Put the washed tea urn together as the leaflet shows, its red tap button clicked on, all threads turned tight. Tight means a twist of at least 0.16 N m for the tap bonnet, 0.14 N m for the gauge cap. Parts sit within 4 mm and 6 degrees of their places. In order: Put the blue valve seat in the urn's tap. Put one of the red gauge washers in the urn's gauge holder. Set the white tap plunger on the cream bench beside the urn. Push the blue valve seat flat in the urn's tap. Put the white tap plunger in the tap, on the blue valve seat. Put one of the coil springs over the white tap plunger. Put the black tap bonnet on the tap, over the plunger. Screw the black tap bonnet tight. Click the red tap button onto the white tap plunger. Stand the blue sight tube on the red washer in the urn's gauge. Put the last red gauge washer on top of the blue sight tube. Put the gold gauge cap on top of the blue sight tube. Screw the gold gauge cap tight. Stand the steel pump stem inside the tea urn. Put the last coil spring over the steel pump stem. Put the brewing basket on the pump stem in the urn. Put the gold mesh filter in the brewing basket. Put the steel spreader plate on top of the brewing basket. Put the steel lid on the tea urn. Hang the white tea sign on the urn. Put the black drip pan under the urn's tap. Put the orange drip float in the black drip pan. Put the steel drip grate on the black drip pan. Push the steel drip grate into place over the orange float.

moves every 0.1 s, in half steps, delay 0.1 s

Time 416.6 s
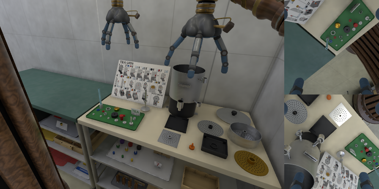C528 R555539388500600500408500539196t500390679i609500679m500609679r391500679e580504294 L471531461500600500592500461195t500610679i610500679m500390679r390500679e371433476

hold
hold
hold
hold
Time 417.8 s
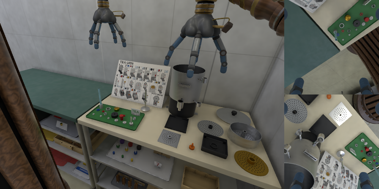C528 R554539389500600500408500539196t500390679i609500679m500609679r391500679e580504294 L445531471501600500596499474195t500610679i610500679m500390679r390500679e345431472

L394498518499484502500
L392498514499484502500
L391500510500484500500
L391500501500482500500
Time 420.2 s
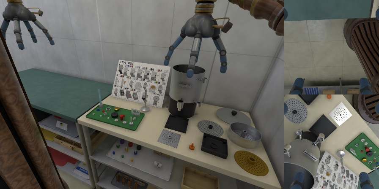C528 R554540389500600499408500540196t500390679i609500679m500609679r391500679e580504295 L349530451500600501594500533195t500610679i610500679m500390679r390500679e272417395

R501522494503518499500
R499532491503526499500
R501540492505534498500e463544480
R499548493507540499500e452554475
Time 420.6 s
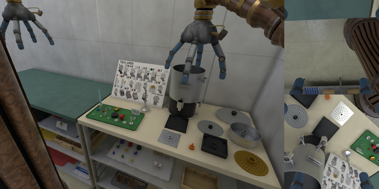C528 R555547388501600502418500557196t500390679i609500679m500609679r391500679e574511290 L349530451500600501594500533195t500610679i610500679m500390679r390500679e272417395

R496552494507546499500e448556475 L499500497
R493552495508550497500e443556476
R491550496510552498500e435558479
R489546500512552498500e431558483
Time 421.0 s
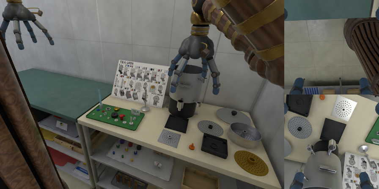C528 R553558388504600508445496583196t500390679i609500679m500609679r391500679e561524285 L349530451500600501594500533195t500610679i610500679m500390679r390500679e272417395

R487542505512550497500e433554489
R488536508512548497500e437548495
R490528509512544498500e439542500
R490520509509538499500e446536503
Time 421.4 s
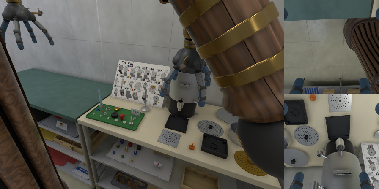C528 R551567390509599514480488597196t500390679i609500679m500609679r391500679e546535283 L349531451500600501594500533195t500610679i610500679m500390679r390500679e272417395

R492514509509532499500e456528505
R494510508507524499500e467522505
R496506505505516498500e478516506 L502498496
hold
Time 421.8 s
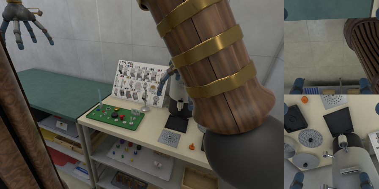C528 R549569393513598517499483598196t500390679i609500679m500609679r391500679e538540284 L349531451500600501594500533195t500610679i610500679m500390679r390500679e272417396

R501500498502502501500
hold
hold
hold
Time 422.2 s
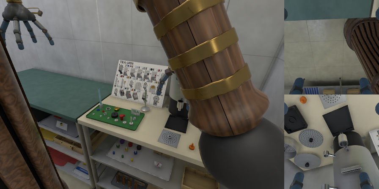C528 R549569393513598518500482598196t500390679i609500679m500609679r391500679e537541284 L349531451500600501594500533195t500610679i610500679m500390679r390500679e272417396

hold
hold
R500498496
hold
hold
R502500496
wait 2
R499500497
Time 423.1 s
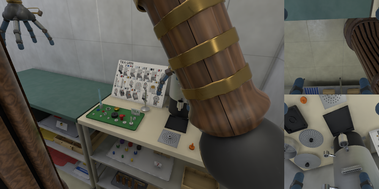C528 R549569392513598518500482598196t500390679i609500679m500609679r391500679e537540283 L349531451500600501594500533195t500610679i610500679m500390679r390500679e272417396

R495504496
R491506496499500502500
R487508494498500504500
R483512495498500506500e486508503
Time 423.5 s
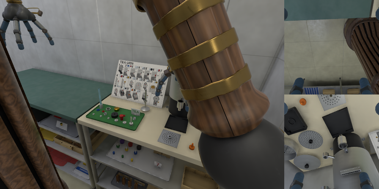C528 R547571392512598517500483598196t500390679i609500679m500609679r391500679e537541283 L349531451500600501594500533195t500610679i610500679m500390679r390500679e272417396

R479516493498500506500e480510500
R473520493498500506500e481510498
R468520493499500508500e478510499
R464522493498500510500e476512500
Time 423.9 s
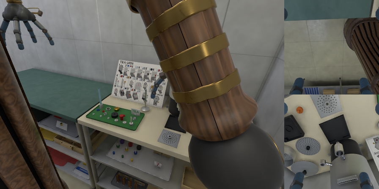C528 R541575391507599516501484599196t500390679i609500679m500609679r391500679e532543283 L349531451500600501594500533195t500610679i610500679m500390679r390500679e272417396

R459524493498500510500e473512502
R455524494498500510500e471514503
R450524496497500512500e469514506
R447524497497500512500e466514507
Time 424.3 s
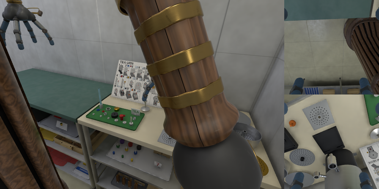C528 R530580390499599514502486599196t500390679i609500679m500609679r391500679e526546283 L349531451500600501594500533195t500610679i610500679m500390679r390500679e272417396

R442524497496500514500e464516508
R437522499496500514500e461516509
R434520502498500514500e458516510
R430518505498498514500e458516512
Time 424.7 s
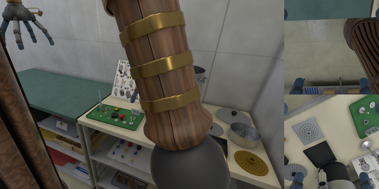C528 R516586391490599512504489599196t500390679i609500679m500609679r391500679e517549284 L349531451500600501594500533195t500610679i610500679m500390679r390500679e272417396

R427514508498498514500e456518516
R424512509498498514500e455516518
R423510513499498517500e455516520
R421504516499498517500e456516522
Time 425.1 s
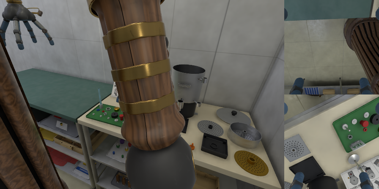C528 R498589394479597510503490599196t500390679i609500679m500609679r391500679e508552287 L349531451500600501594500533195t500610679i610500679m500390679r390500679e272417396

R420500520500498515500e456514527
R421496522503496514500e455514529
R422492525503496514500e457514529
R421486527503496514500e459512535
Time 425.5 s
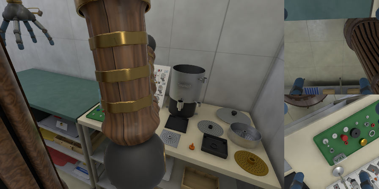C528 R480588399468594511502490599196t500390679i609500679m500609679r391500679e498555293 L349531451500600501594500533195t500610679i610500679m500390679r390500679e272417396

R422482530503496512500e462510538
R425480533503496512500e466510540
R427476534503494512500e467508542
R430472535506494511500e470506544
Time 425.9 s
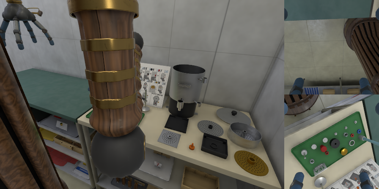C528 R462584407460591511500488599196t500390679i609500679m500609679r391500679e490557302 L349531451500600501594500533195t500610679i610500679m500390679r390500679e272417396

R437470536507494509500e475506544
R439468535505494509500e478504545
R444464535506494507500e482502547
R448464534508494506500e486502548
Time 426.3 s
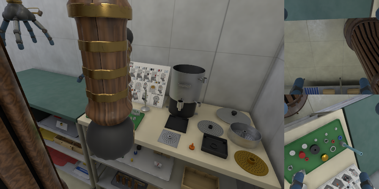C528 R448576416454588513496483599196t500390679i609500679m500609679r391500679e485558312 L349531451500600501594500533195t500610679i610500679m500390679r390500679e272417396

R453466534507492503500e490502548
R458468532507492503500e494500550
R461468529506494501500e497500547
R467470527506494501500
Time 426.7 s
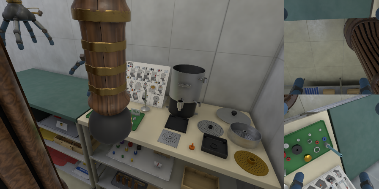C528 R438569424453587515491479597196t500390679i609500679m500609679r391500679e484559323 L349531451500600501594500533195t500610679i610500679m500390679r390500679e272417396

R472474525507492499500
R476478520506492496500
R483480519506494496500e515494541
R487484516504494495500e522494540
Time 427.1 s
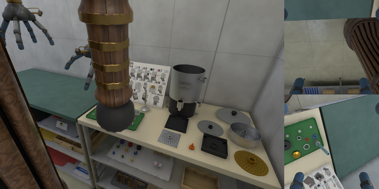C528 R432565429454587515485475596196t500390679i609500679m500609679r391500679e486558332 L349531451500600501594500533195t500610679i610500679m500390679r390500679e272417396

R491488516505494493500e527494544
R494494513504492491500e530492541
R499498508502494490500e530492537
R504502506502494490500e530492531
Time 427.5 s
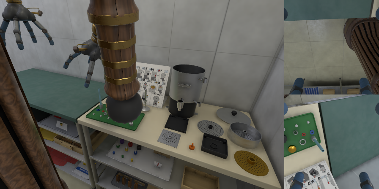C528 R431563433460590515479474594196t500390679i609500679m500609679r391500679e492556340 L349531451500600501594500533195t500610679i610500679m500390679r390500679e272417396

R506506502502494490500e532492527
R511510500500496489500e535492526
R515516496498496488500e538492523
R518518495498496488500e539490521
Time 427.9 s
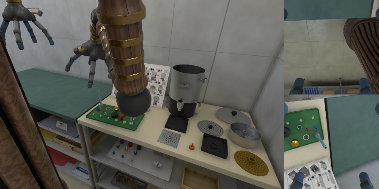C528 R433566433467593514473476593196t500390679i609500679m500609679r391500679e499555345 L349531451500600501594500533195t500610679i610500679m500390679r390500679e272417396

R520520493498496488500e538490518
R522524490497496488500e539490515
R523526486497496488500e540490513
R526526485497498488500e539490510
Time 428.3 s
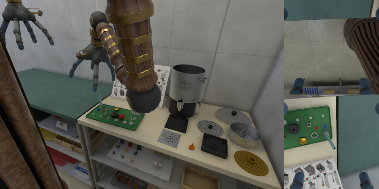C528 R438572432476596512468481593196t500390679i609500679m500609679r391500679e507553347 L349531451500600501594500533195t500610679i610500679m500390679r390500679e272417396

R527528483497498488500e537490510
R529528482494498489500e535490509
R529528482494498489500e534490508
R528528481496498489500e533490505
